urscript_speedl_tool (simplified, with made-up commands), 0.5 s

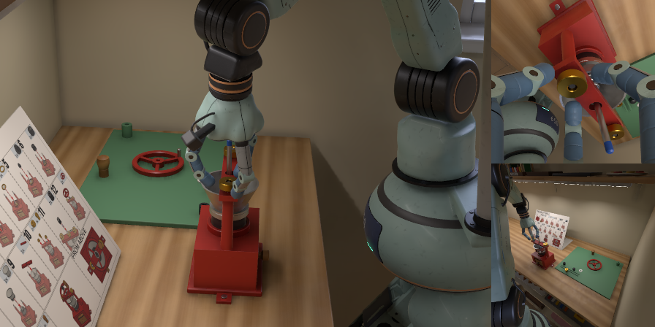R -5 490 952, 1 99 15, -46 -13 88, 40, tips 0 -28 147, 24 14 147, -24 14 147. Base. Camera 692, 2 44 90, 100 -4 0

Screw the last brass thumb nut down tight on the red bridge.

speedl(in_tool([0.000, 0.000, -0.001, -0.01, 0.00, -2.08]), a=5)
rq_move(183)
set_thumb([0.000, 0.000, 0.000])
set_index([0.000, 0.000, 0.000])
set_middle([0.000, 0.000, 0.000])
set_base([0.000, 0.000, 0.000])
